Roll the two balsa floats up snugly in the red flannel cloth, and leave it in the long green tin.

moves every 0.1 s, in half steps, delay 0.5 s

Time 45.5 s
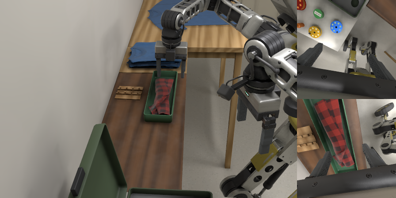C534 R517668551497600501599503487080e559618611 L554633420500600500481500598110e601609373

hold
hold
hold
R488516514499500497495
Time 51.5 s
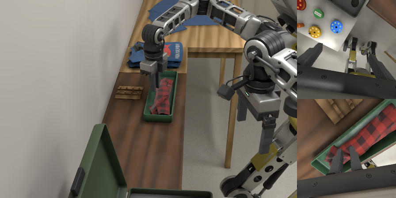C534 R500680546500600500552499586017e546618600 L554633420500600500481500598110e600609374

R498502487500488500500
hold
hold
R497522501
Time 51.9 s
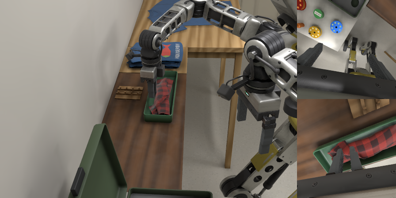C534 R497682538500600500525500597017e541618594 L554633420500600500481500598110e600609374

R496542502
R494550503
R495544502e494510494
R497534501
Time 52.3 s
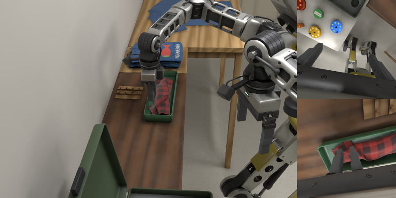C534 R496682535500600500514500599017e540618592 L554633420500600500481500598110e600609374

R500520500
R500510500
hold
hold
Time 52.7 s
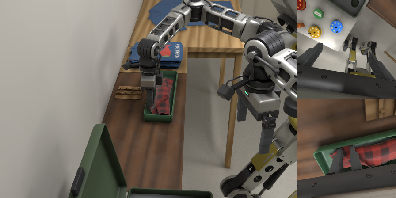C534 R496689535500600500514500599017e539621592 L554633420500600500481500598110e600609374

R500506500500500500495
hold
hold
hold
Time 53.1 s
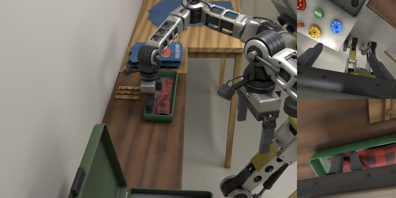C534 R495694535500600500514500599017e538622591 L554633420500600500481500598110e600609374

R500506500500500500497
R500506500500500500497
R500506500500500500497
hold
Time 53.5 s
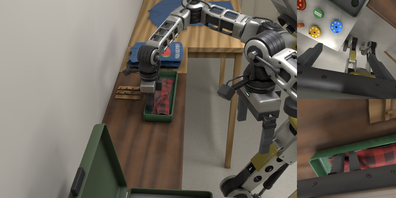C534 R495694535500600500514500599012e538622591 L554633420500600500481500598110e600609374

R502506501500500500497
hold
hold
hold
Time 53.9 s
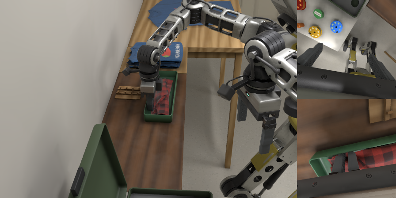C534 R495694535500600500514500599009e538622591 L554633420500600500481500598110e600609374

R502498501
R505484498
R507470495
R512464491
R519468488
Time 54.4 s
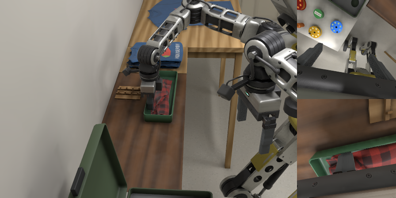C534 R495694535499600500514500599000e538622591 L554633420500600500481500598110e600609374

R520472486
R516482488
hold
hold
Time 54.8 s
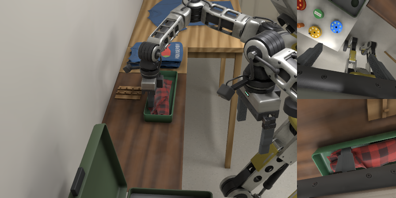C534 R497690535500600500514500599000e538621592 L554633420500600500481500598110e600609374

R500500500
hold
R492498502500500500530
R478494506
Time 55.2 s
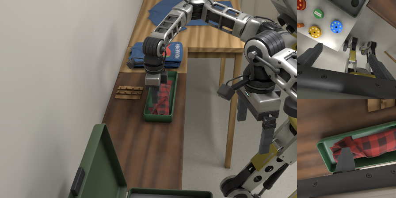C534 R500685532499600500514500599000e539619592 L554633420500600500481500598110e600609374

R475494507
R486496504
hold
R500500500
hold
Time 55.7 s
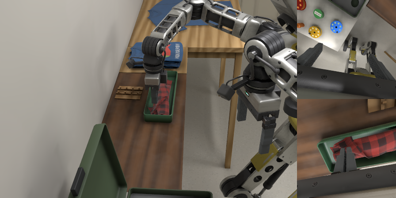C534 R499684532500600500514500599018e539619592 L554633420500600500481500598110e600609374

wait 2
R495518504501500498506
R493536508
R493544508
R495540504
R497530501
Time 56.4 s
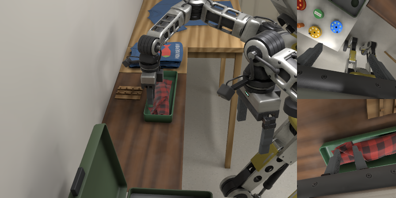C534 R496684533500600500514500599030e538619591 L554633420500600500481500598110e600609374

R500520500e500500500
R500510500
R502506501500500500500
hold
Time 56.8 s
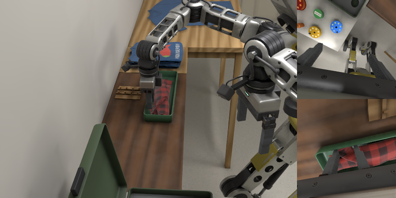C534 R495690534501600501514499599036e538621590 L554633420500600500481500598110e600609374

R502506501500500500495
hold
R502506501501500498495
hold
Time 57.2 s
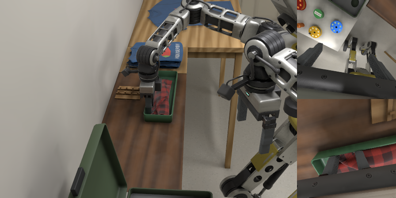C534 R495694534500600500514500599036e537622590 L554633420500600500481500598110e600609374

R502506501499500497497
hold
hold
R502506501501500498495
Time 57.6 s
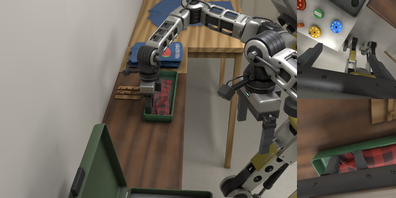C534 R495694534499600500514500599031e537622590 L554633420500600500481500598110e601609373

hold
R500506500500500500495
hold
R502506501500500500496
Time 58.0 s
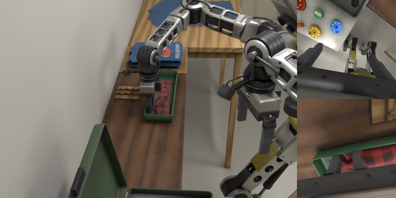C534 R495694534500600500514500599024e537622590 L554633420500600500481500598110e601609373

hold
R502506501501500498497
hold
R502506501501500498497
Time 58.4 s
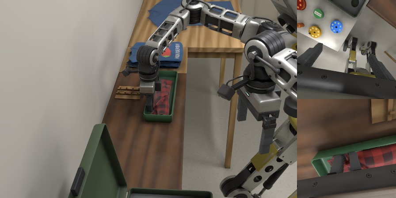C534 R495694534500600500514500599014e537622590 L554633420500600500481500598110e600609374

hold
R502504501
R503492499
R508480498
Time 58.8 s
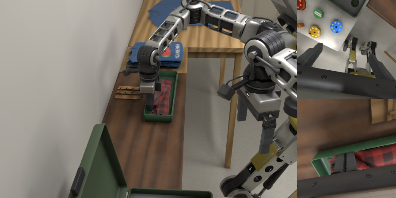C534 R495694534499600500514500599003e537622590 L554633420500600500481500598110e600609374

R511468493498500499505
R515468490
R518474489
R518478489
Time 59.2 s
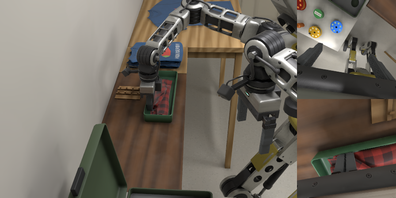C534 R495694534500600500514500599002e537622590 L554633420500600500481500598110e600609374

R511486493
hold
R500500500
hold
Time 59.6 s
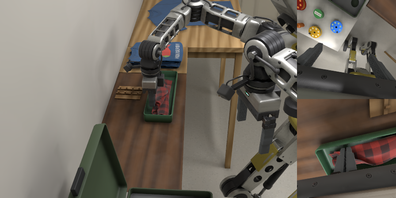C534 R498688533500600500514500599002e538620591 L554633420500600500481500598110e600609374

R501500498500500500490
R510504490
R522508482
R524512482
R523518483
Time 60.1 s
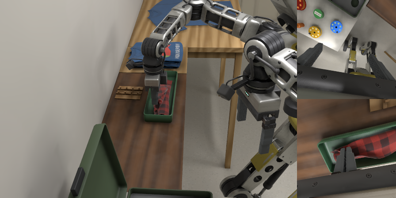C534 R500685532501600500514500599002e539619591 L554633420500600500481500598110e600609374

R521522487
R518520489500500500512
R510512494
hold
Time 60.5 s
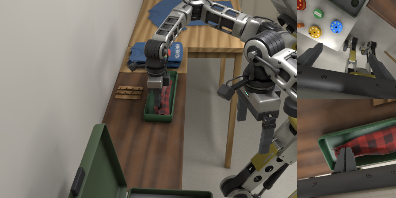C534 R502686529500600500514500599002e538619591 L554633420500600500481500598110e600609374

hold
R500496500
R501476498
R504454500
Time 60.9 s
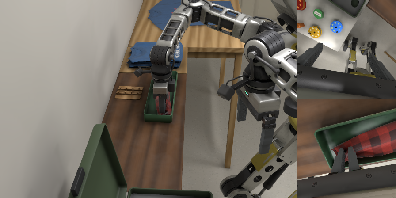C534 R506690526500600500514500599014e537620590 L554633420500600500481500598110e600609374

R515436502e514468508
R529426502500500500540
R546424503500500500540
R562428505500500500540
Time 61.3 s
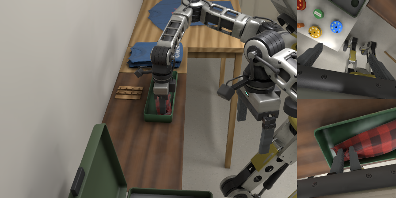C534 R507690526501600500514500599014e537620590 L554633420500600500481500598110e600609374

R569432507500500500534
R569434507
R557446505
R542462503501500498500e517478507
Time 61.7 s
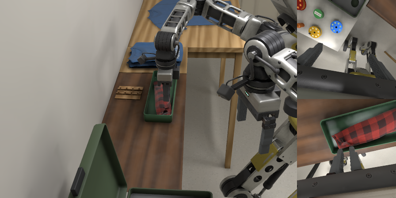C534 R511676527500600500514500599031e540615592 L554633420500600500481500598110e600609374

R521482503
hold
hold
hold
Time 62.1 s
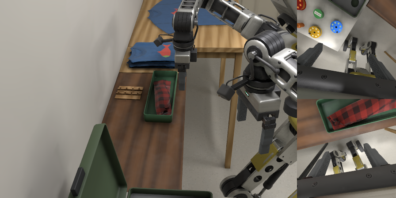C534 R526661528499600499514501599081e546610597 L554633420500600500481500598110e600609373

hold
hold
hold
hold
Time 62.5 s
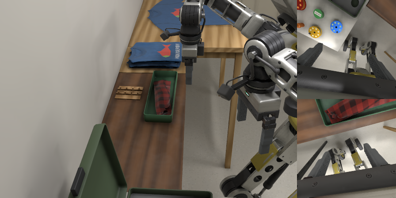C534 R530658528500600500514500599081e549607598 L554633420500600500481500598110e601609373

hold
hold
hold
hold
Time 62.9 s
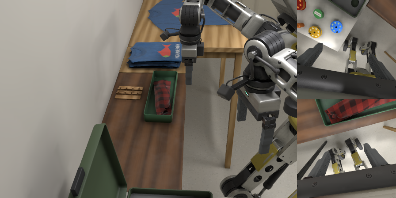C534 R530658528500600500514500599081e549607598 L554633420500600500481500598110e601609373

hold
hold
hold
hold
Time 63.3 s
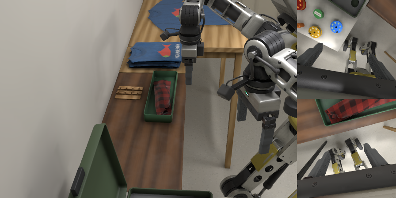C534 R529658528500600500514500599081e549607598 L554633420500600500481500598110e601609373

done
